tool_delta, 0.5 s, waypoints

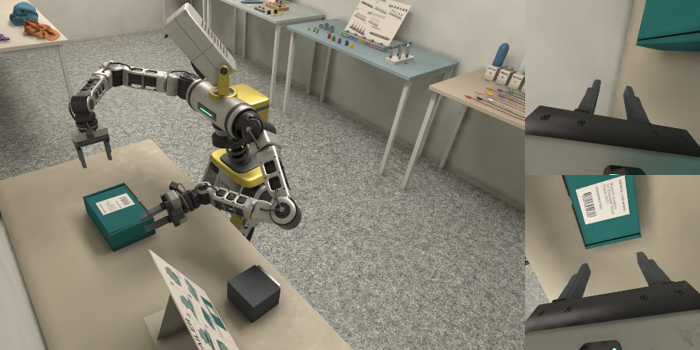R -538 834 1189, 10 99 -12, -77 0 -64, 80. L -307 883 932, -83 23 -50, 22 97 9, 40. Base. Camera 1030, 4 58 81, 100 -7 0

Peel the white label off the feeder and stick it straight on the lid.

R491500493500501500500 L500500500500500500500 B500500500
